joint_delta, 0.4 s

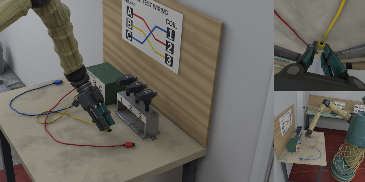R joints 120 13 12 95 -78 -59 148, 781 -381 51, 0 -64 -77, 100 0 0, 21. Torso joints 679. Camera -254 -1248 961, 71 50 -49, 58 -81 2

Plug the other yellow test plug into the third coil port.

R599527455622311606439479
